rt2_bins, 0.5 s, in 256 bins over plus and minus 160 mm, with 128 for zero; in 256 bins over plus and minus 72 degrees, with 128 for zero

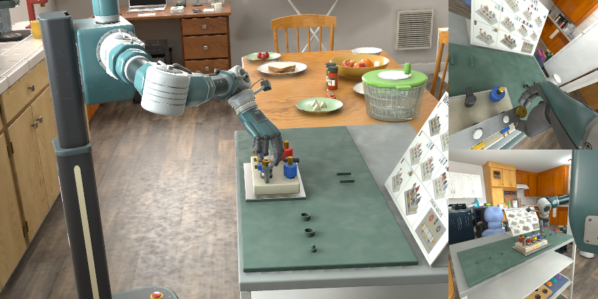R 367 -390 918, -1 0 -100, 37 -93 -1, 31, tips 15 24 124, 24 70 125, 6 69 125, -10 40 62, -21 40 56. Base. Camera -216 -1800 1548, 29 88 -36, 94 -33 -5

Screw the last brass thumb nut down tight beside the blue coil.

0 125 130 128 129 128 225 171 128 128 128 128 128 128 128 128 128 128 127 129 128 128 129 128 128 128
